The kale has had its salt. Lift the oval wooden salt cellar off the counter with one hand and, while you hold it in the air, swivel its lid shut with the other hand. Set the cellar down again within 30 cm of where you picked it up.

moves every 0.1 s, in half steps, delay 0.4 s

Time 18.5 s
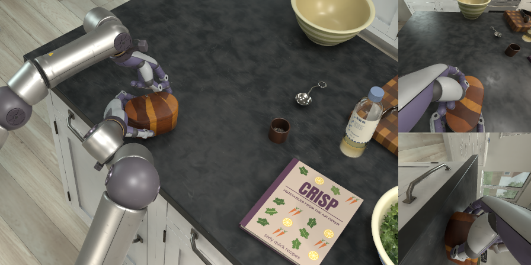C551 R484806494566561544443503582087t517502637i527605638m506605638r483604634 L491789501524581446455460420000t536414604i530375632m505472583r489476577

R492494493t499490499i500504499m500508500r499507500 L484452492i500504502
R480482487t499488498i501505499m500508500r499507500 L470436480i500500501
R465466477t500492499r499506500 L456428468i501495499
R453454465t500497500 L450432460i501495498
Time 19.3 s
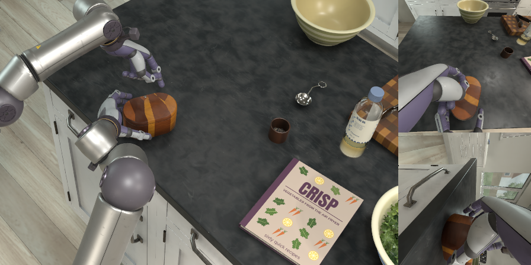C551 R480802491566561544443503582106t517488635i528614638m505615638r483614634 L485776497523581446455460420000t536414604i529379634m505472583r489476577

R472442456 L441448449
R479452466 L440448448
R489472478 L449454453
R494488489 L458464462
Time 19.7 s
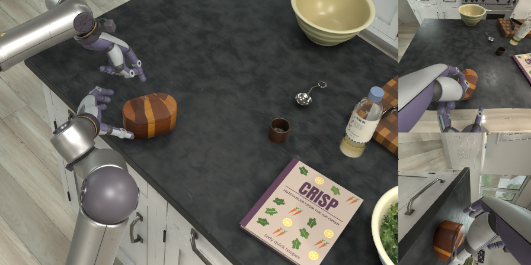C551 R469789481566560544443503582106t517487635i528615637m505616638r482616634 L473762487524581446455460420000t536414604i529376633m505472583r489476577

L475478477
L488490491
hold
hold
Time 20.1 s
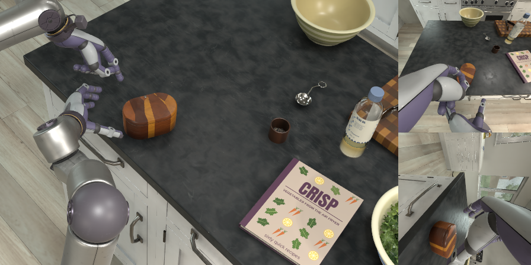C551 R464779474566561544443504582106t517487636i528615637m506616638r482616634 L461751476524581446455460420000t536414604i529376633m506472583r489476577

hold
hold
hold
hold
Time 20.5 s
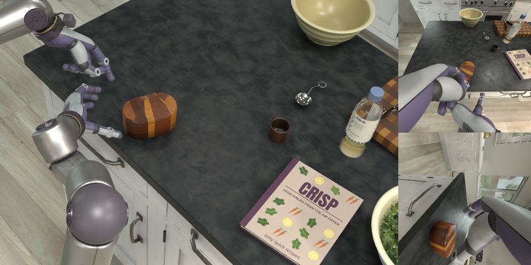C551 R464778473567560544443504582106t517487636i528615637m506616638r482616634 L458748473523581446455460420000t536414604i529376633m506472583r489476577

hold
hold
hold
hold
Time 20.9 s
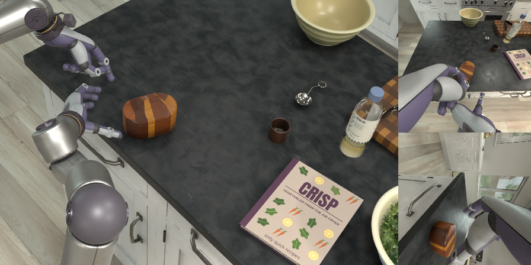C551 R464778473567560544443504582106t517487636i528615637m505616638r482616634 L458748473523581446455460420000t536414604i529376633m505472583r489476577

hold
hold
hold
hold
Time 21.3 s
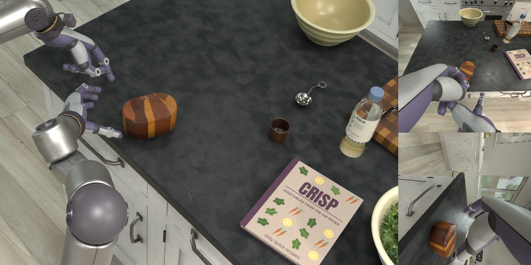C551 R464778473567560544443504582106t517487636i528615637m506616638r482616634 L458748473523581446455460420000t536414604i529376633m506472583r489476577

done
